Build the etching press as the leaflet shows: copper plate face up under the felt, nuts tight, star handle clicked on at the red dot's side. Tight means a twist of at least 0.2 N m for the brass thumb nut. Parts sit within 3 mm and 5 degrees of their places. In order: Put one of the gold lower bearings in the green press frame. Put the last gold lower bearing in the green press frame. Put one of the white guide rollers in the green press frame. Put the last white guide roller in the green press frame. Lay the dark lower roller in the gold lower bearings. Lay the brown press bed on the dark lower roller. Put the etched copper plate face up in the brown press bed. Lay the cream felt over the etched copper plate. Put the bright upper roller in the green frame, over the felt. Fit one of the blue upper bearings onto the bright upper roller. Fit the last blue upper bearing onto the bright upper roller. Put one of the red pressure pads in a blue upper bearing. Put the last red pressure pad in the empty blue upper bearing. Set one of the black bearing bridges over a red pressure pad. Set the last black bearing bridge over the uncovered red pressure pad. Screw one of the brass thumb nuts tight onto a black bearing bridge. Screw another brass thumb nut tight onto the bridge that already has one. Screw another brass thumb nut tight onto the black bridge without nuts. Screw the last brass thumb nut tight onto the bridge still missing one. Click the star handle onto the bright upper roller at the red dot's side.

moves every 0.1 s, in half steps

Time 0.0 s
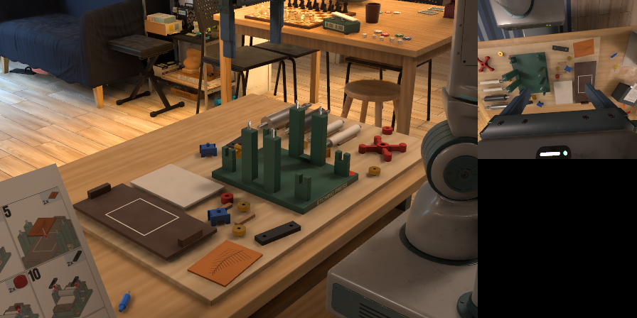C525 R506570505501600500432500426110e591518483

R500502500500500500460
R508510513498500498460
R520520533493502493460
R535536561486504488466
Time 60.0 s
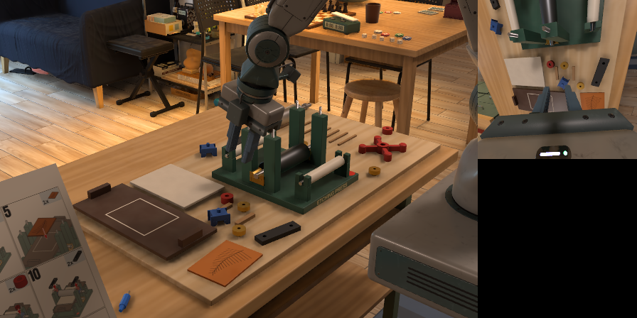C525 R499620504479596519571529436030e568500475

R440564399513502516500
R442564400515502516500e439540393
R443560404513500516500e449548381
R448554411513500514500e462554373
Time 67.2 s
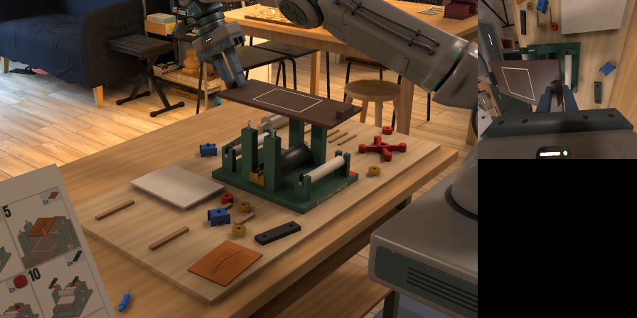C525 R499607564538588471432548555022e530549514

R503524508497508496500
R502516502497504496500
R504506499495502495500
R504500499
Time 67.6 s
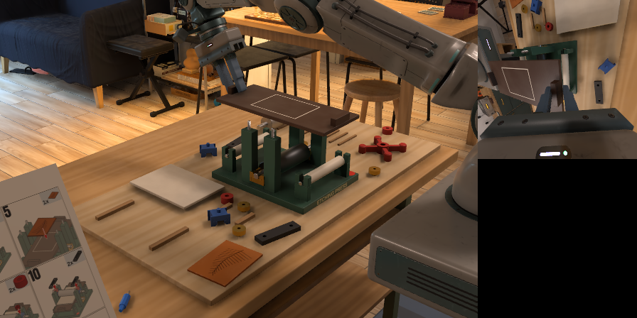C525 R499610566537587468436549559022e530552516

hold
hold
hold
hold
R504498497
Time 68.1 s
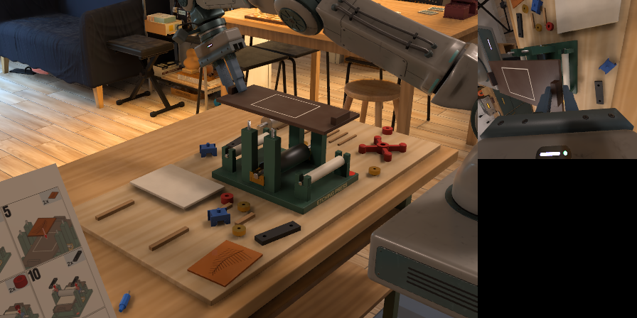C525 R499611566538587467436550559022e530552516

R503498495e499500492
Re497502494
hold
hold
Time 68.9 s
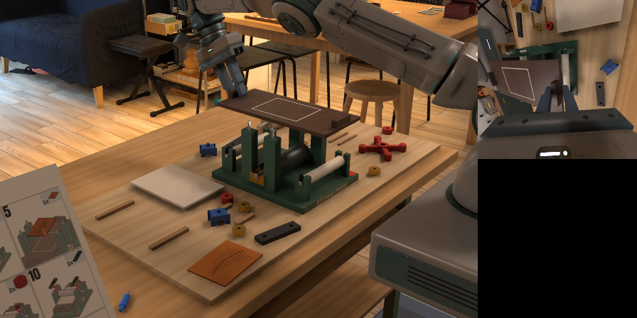C525 R499613566538586467437551558022e529555516

R504566499
R504568497
R504566497
R502552498
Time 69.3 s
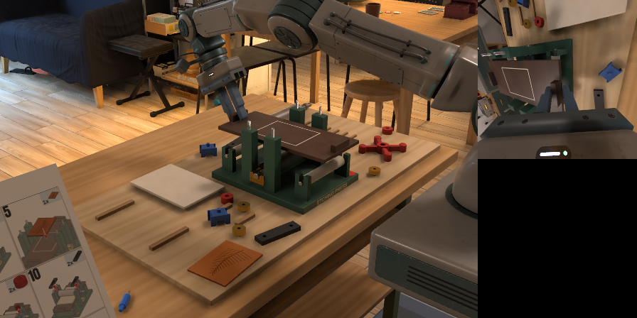C525 R500628566539586466437552558022e527560517

R504534497
R504516497
hold
hold
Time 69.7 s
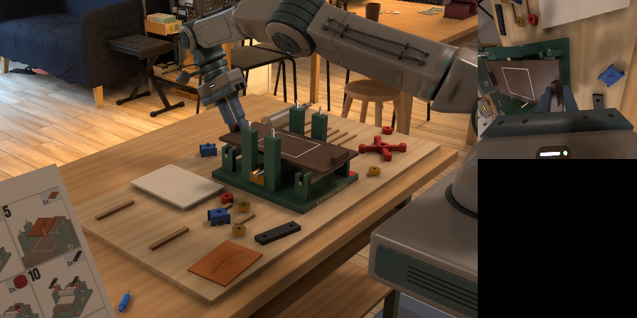C525 R500633566539585466437552558022e527562517

hold
R500498500500500498500
R498500498
hold
hold
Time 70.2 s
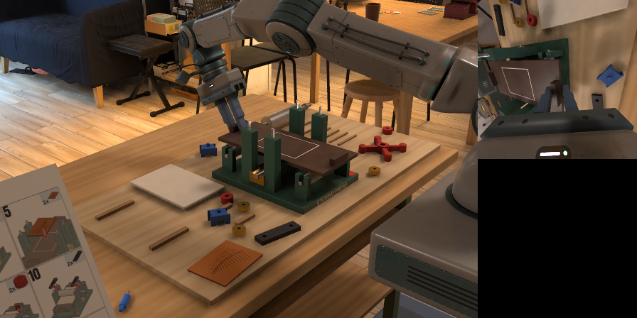C525 R499633566539586467437551558022e527562516

R500502500498500498500
R502506498
R502508498
R502508498
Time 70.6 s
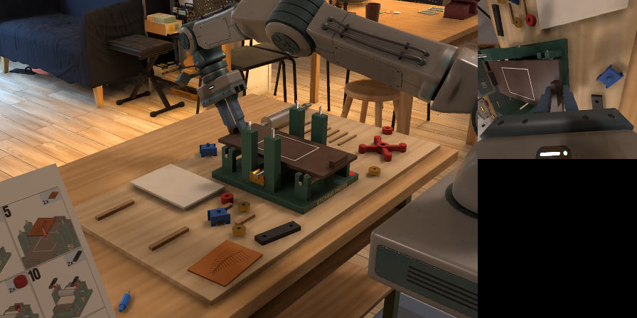C525 R499634566538586467437551559022e526562516

R502506500
R502506500
hold
hold
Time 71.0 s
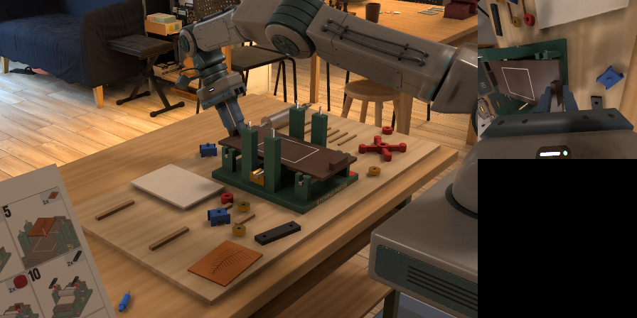C525 R499635566538586466437551558022e526563517

hold
R502502498500500500516
hold
hold
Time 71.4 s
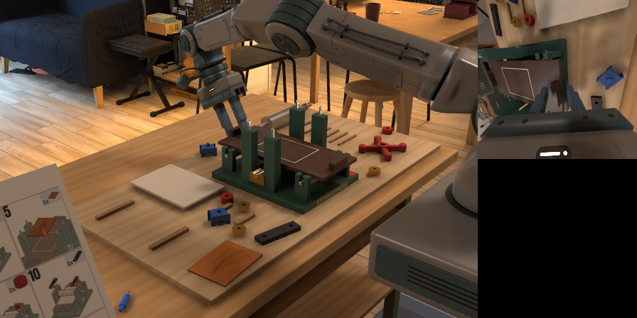C525 R499635566538587467436550559038e526562516

hold
hold
hold
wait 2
R498502502
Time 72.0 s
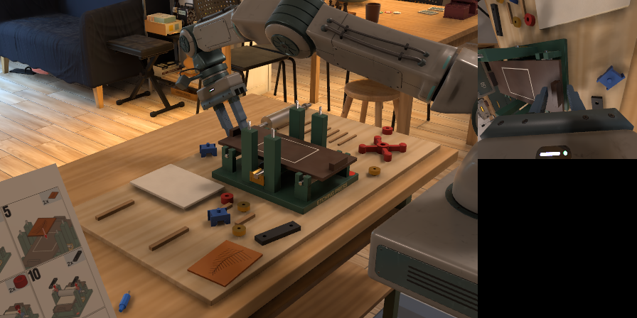C525 R500635565538586466437551558038e526563516

hold
hold
hold
R500478500
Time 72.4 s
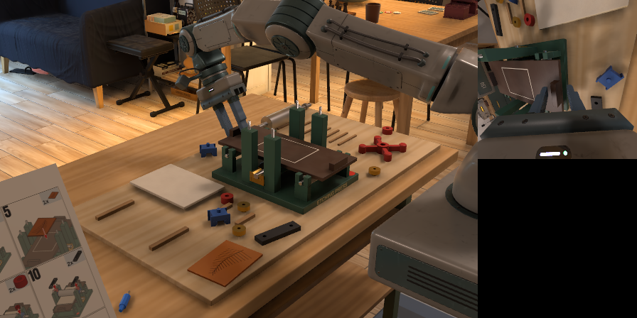C525 R499635566538586466437551558038e526563517

R500450500
R499422494500496502500
R499416484497490507500
R497424460491468516500e508424450
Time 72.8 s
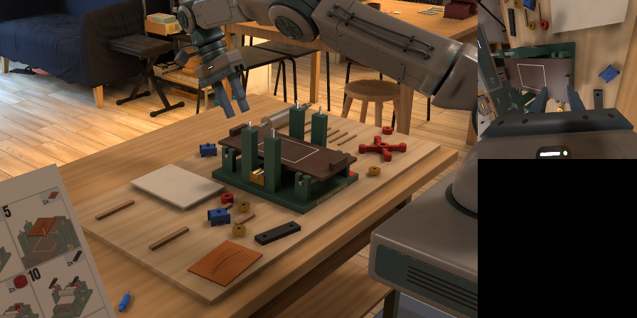C525 R499620564537587467432549555038e528555515

R497440436484448525540
R493460414481430532540
R494474408482424536539
R494488406482420536500
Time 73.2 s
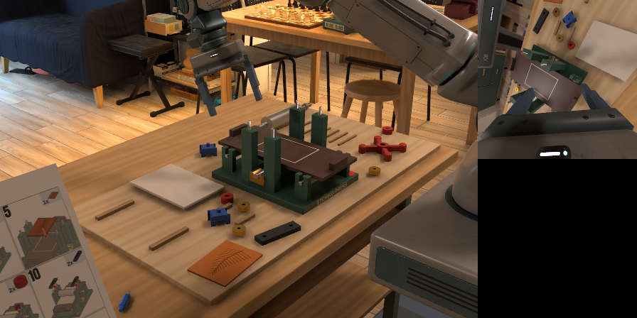C525 R498613549532590472409538516094e531537500

R494492406483418533500
R492494406485418531500
R494494406485418531500
R494494406487416529500
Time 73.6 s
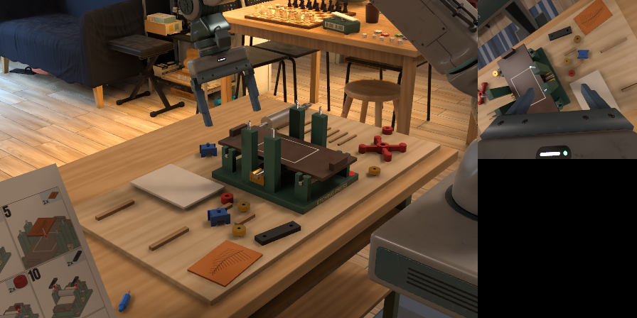C525 R497611530526594478410515459094e539521488

R494492406489416528500e550442451
R492492406491416528500
R494494406492414526500
R494498406494414523500
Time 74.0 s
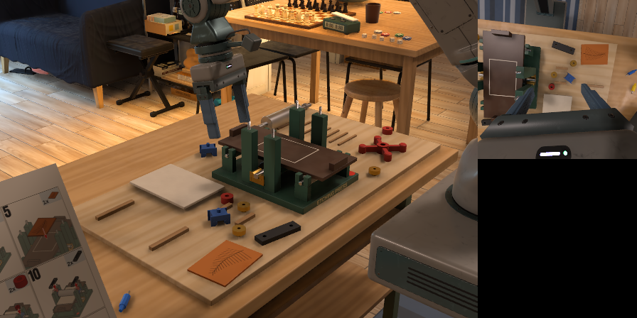C525 R496610509518597485455495411094e549511479

R494502406496414523500
R494508406497414521500
R494514406497414521500
R494526406499412518500
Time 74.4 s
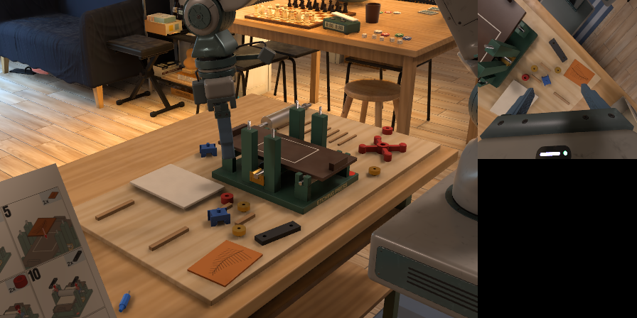C525 R495611492511599491506490401094e557505474

R494536408501414516500
R495548414504420513500
R495560422504428511500
R497574436504440510500
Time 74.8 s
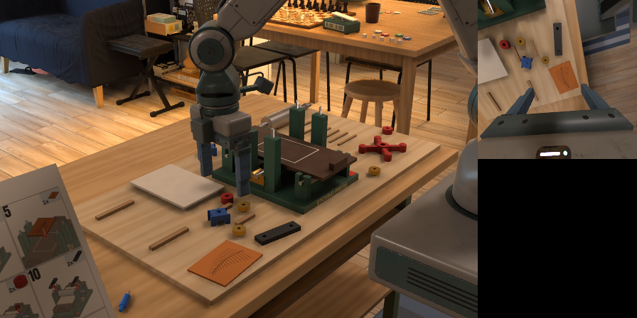C525 R494620475504600497560495420094e557505469

R497584450503452508500e468520479
R498592464503466506500
R500592476501476504500
R500582488500486502500
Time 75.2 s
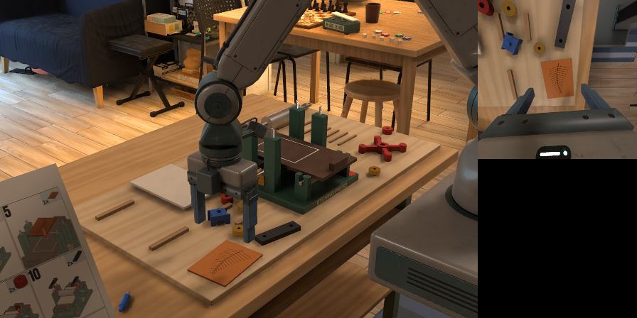C525 R493639466501600500580499440094e548511466

R501566496
R502540498
hold
hold
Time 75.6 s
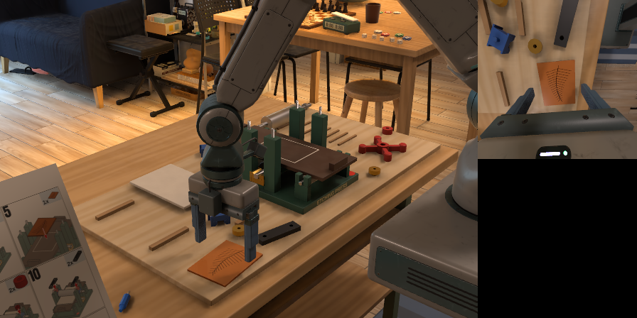C525 R494646466501600500581499441094e542516466

hold
hold
R500520500
R502536500500498502500
R502538500
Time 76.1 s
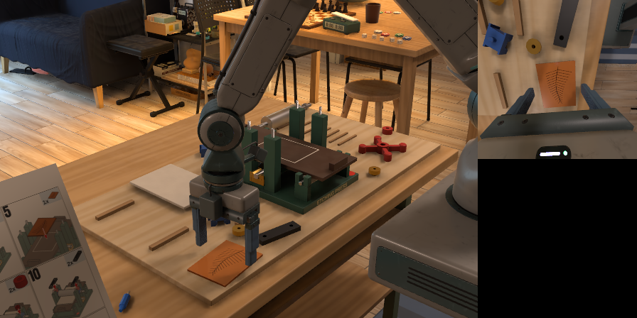C525 R494649466500600500581500441094e541517466

R502526500
R500512500
hold
hold
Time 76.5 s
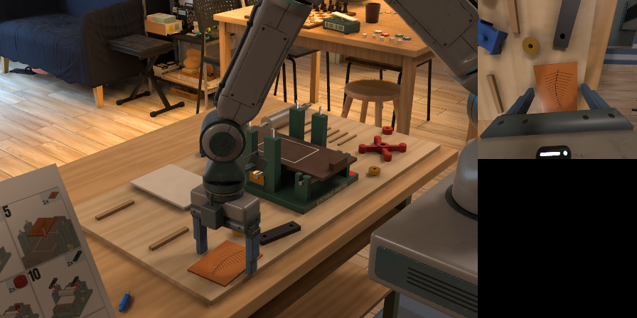C525 R494652466500600500581500442094e539519466

hold
R500502500500500500460
R500502500500500500460
R500502500500500500460
R500502500500500500490
R502502500500500500490
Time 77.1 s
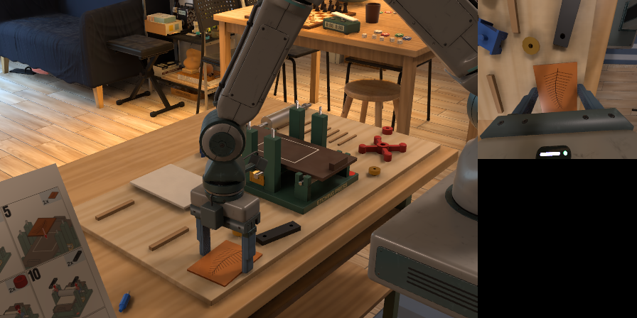C525 R494652466500600500581500442080e539519466

R502502500500500500490
hold
R500502500
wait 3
R500476500
R500448502
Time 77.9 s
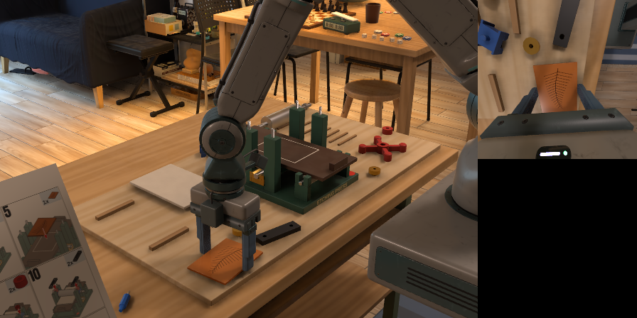C525 R494649466500600500581500442080e540518466

R501420506500504500500
R507406515500508500500
R509404527500516500500
R515408540500524500500
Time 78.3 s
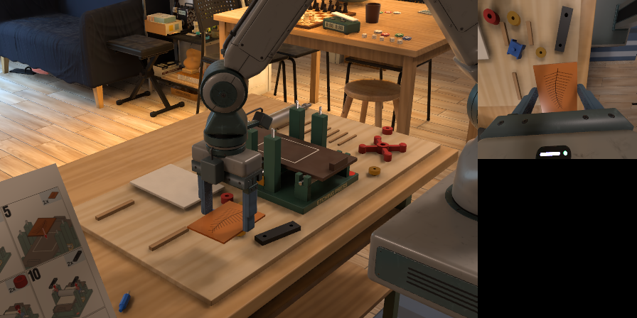C525 R495631470500600500577500436080e551509468

R522418557500534498500
R529426574500544498500e567462511
R537436597500558500500
R543444610500568500500
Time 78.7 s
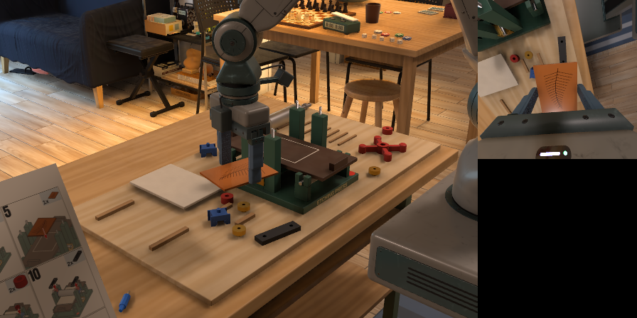C525 R500618483500600500556500417080e564501470

R547456622500576500500
R550466627500578500500
R550474627500578500500
R550476627500578500500
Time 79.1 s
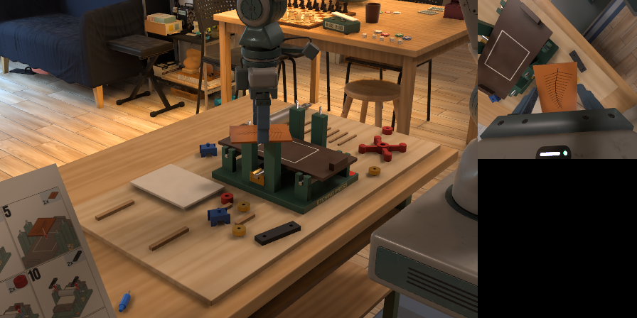C525 R510610507500600499506499400080e571498476

R548476628500578500500
R550478627500578500500
R547492622500574500500
R543510610502566500500e474514529
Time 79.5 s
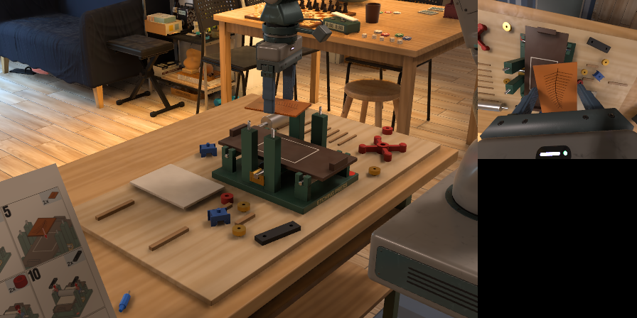C525 R521606535499600499448499415080e571499482

R530544580502548498500
R518572546502528500500
R507594519500512500500
R505594505500504500490
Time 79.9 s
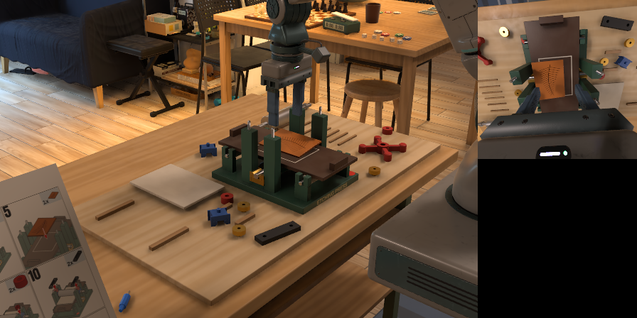C525 R524621544500600499433499426070e562504489

R500580500500500500460
R499544496502498500460
R502514498502500500465
hold
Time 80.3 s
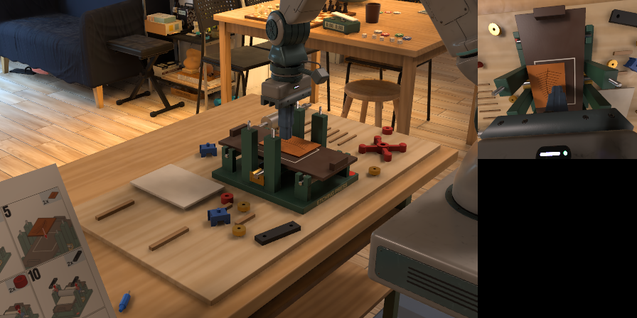C525 R524628544500600500433500426000e557508492

hold
R500502500500500500540
R500502500500500500540
R500502500500500500540
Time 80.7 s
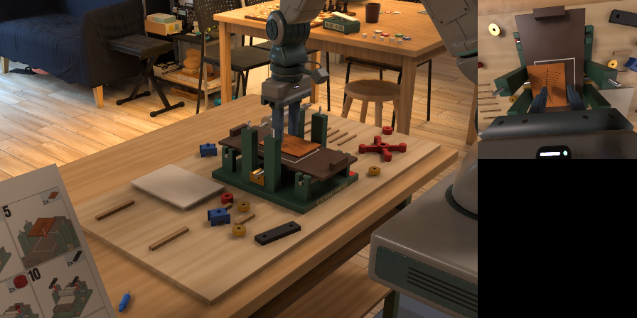C525 R524628544500600500433500426049e557508492

R500502500500500500540
R500502500500500500540
R500502500500500500515
R500504502
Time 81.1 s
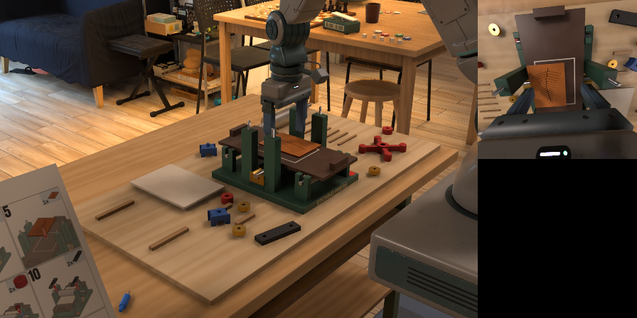C525 R524628544500600500433500426093e557508492

R508508509
R518514519
R520520521
R515526518500502500500
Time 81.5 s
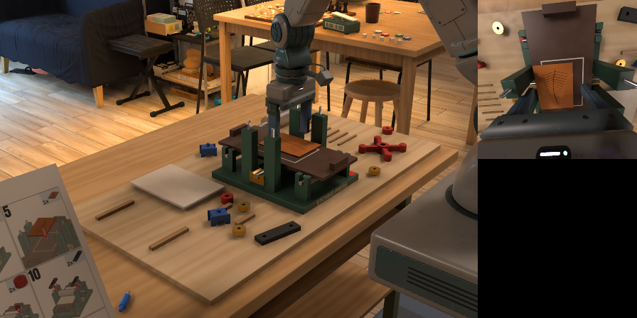C525 R527631547500600500433500426093e557509494

R508526509
R505522503
R502514502
hold
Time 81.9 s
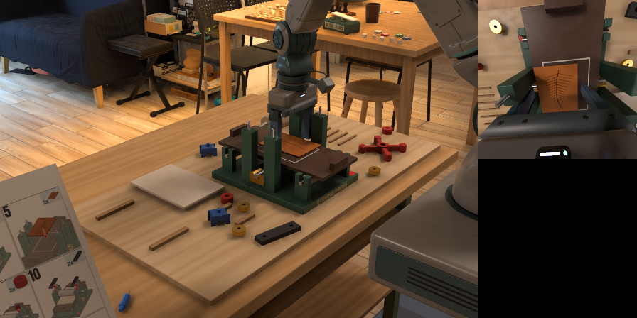C525 R528634548500600500432500427093e555511497

hold
hold
R500502500500500500460
R500502500500500500460
R500502500500500500460
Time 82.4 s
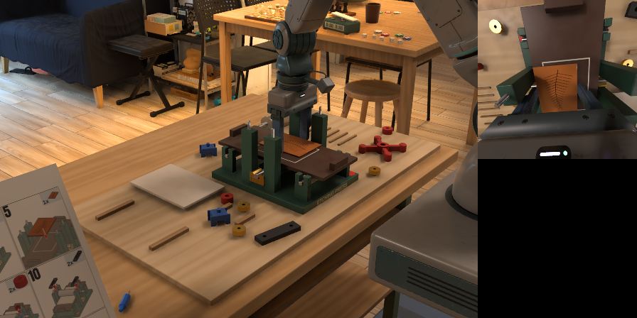C525 R528634548500600500432500426080e555511497

R500502500500500500490
R500502500500500500490
R500502500500500500490
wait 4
R495496493
R489490484
R486490476
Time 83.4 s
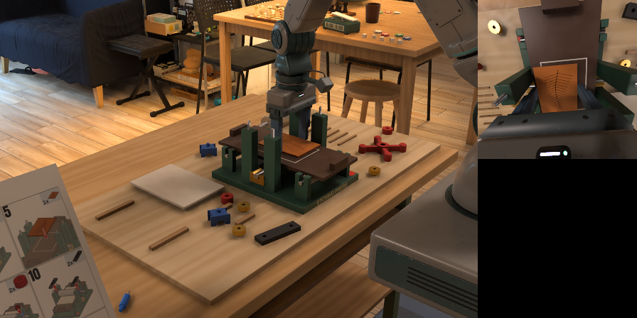C525 R527633546500600500432500426080e555510496

R486494476
R489498486
hold
R500500500
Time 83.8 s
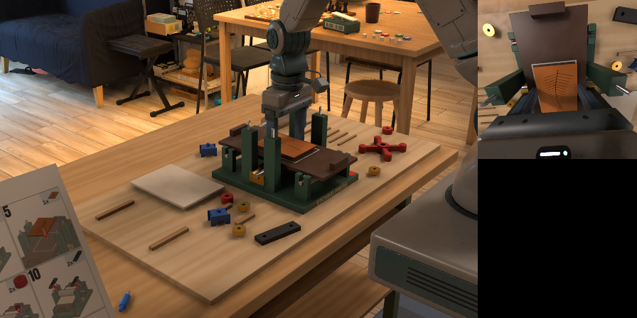C525 R525632543501600500432500426080e555510493

R502500500500498502500
hold
hold
hold
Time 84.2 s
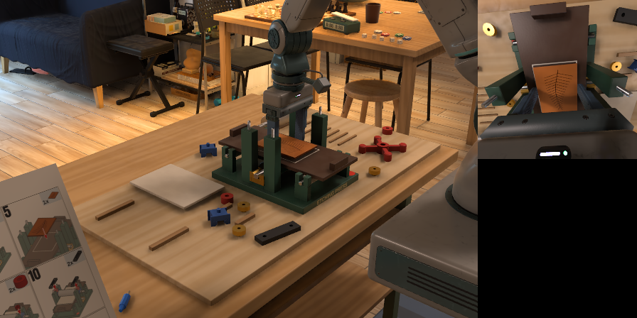C525 R525632543500600500433500426080e556509494

R500502500
R500504500500502498500
R502508502
R500508502
R502508500
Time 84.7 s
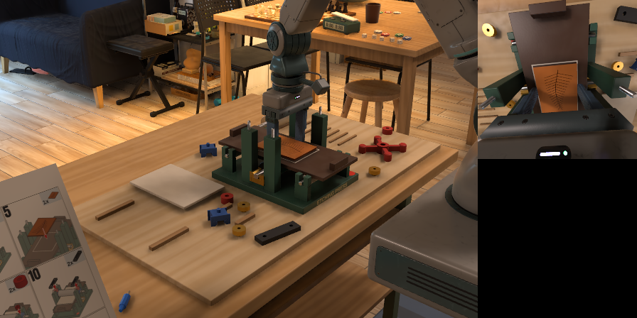C525 R525634543501600500432500426080e555510494

hold
hold
hold
R500504500500500500510
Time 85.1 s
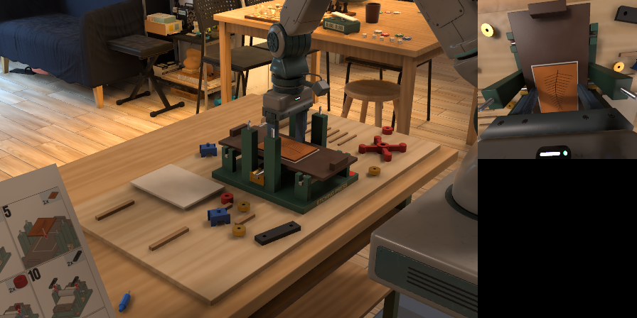C525 R525634543501600500432500426080e555510494

R500504500500500500506
R500502500
hold
hold
hold
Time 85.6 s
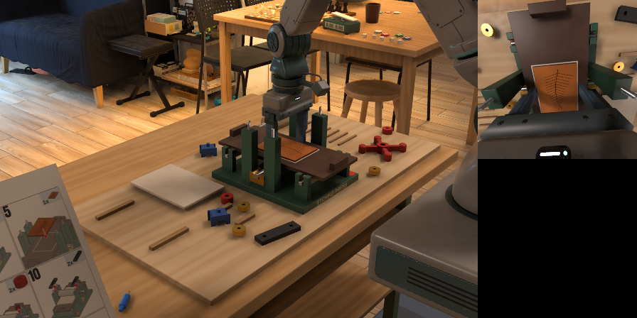C525 R525634543501600500432500426086e555510494

R500478500
R500452500
R500424500
R500414500
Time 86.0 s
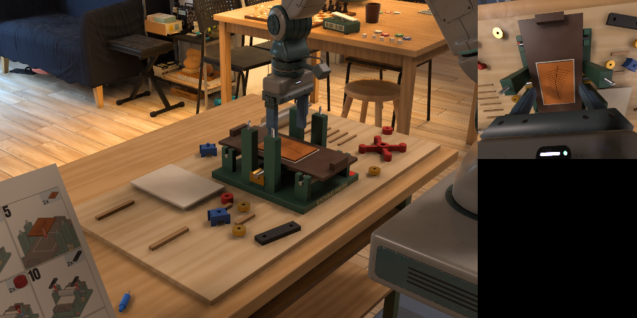C525 R525626543500600500432500426086e559507491

R489410498500510502500
R474418490500524502515
R446440481503548504500
R420464473503568506500
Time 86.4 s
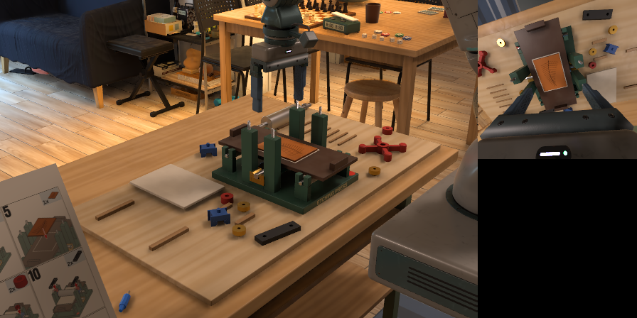C525 R520609541499600501421500439101e565502484

R404486470504582510500e460514458
R399496469504586510500
R399504467502588512500
R399508467500588514500
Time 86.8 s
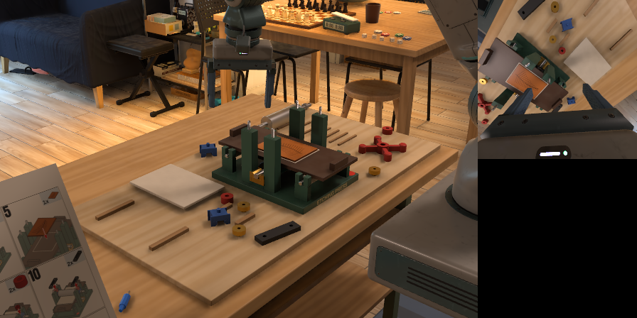C525 R498607534494600506400494500101e555506476

R401514468500586514500
R403520468498584514500
R409536469498578514500
R423552475498568514500
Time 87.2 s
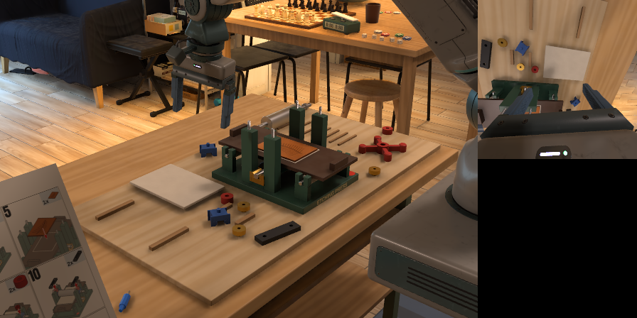C525 R481611529490599510414486548101e543515469

R449574484500546510500
R472588493499524506500
R491596497e464540502
R498592500
